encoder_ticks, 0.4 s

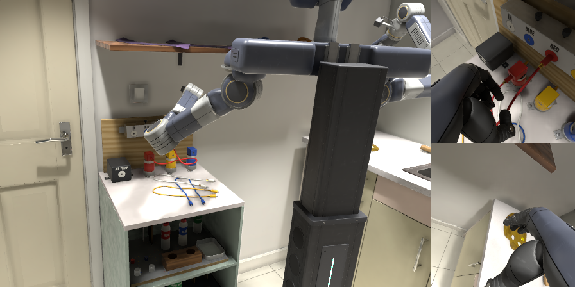R joints 93 101 -42 90 100 -100 7, 373 -438 538, 0 0 -100, 100 0 0, 96, tips 15 -12 123, 21 106 124, 4 106 125, -13 107 122, -28 104 102. L joints 57 55 -72 93 24 -94 113, 557 345 204, 38 -25 -89, -12 -97 22, 6, tips 18 -32 106, 18 -63 108, 6 -43 74, -10 -40 66, -22 -39 59. Torso joints 709. Base. Camera -856 519 640, 92 -24 -31, -23 -97 6
3101,3194,1571,3075,3190,908,2124,96,15,-12,123,21,106,124,4,106,125,-13,107,122,-28,104,102,2692,2679,1228,3101,2323,981,3337,6,18,-32,106,18,-63,108,6,-43,74,-10,-40,66,-22,-39,59,709,0,0,2048

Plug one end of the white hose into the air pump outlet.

3100,3194,1570,3075,3188,909,2124,96,15,-12,123,21,106,124,4,106,125,-13,107,122,-28,104,102,2823,2646,1117,3203,2352,1165,3101,6,18,-32,106,18,-63,107,6,-43,74,-10,-40,66,-21,-39,59,709,0,0,2048
